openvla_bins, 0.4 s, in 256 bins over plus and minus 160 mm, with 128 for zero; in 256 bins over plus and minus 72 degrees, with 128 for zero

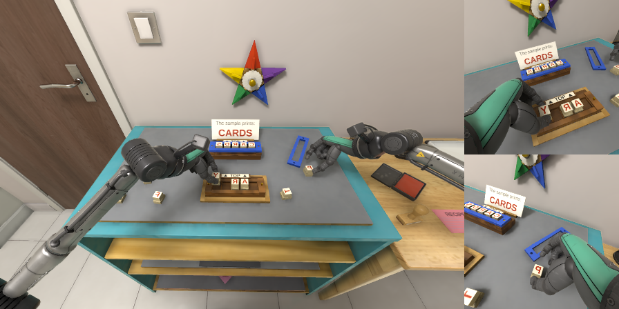R 256 26 572, -46 67 58, -7 -69 72, 28, tips 15 17 124, 15 76 126, 6 44 74, -10 40 66, -22 39 60. L -49 59 504, 47 65 60, -1 68 -73, 8, tips 15 -30 125, 15 -60 125, 7 -45 63, -10 -42 56, -22 -41 51. Base. Head 1 36. Camera 473, 0 -73 -69

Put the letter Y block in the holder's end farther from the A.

128 128 128 128 128 128 74 128 128 128 128 128 128 128 128 128 128 128 128 128 128 128 128 136 137 128 128 128 0 128 128 128 128 128 128 128 128 128 128 128 128 128 128 128 128 128 128 128 128
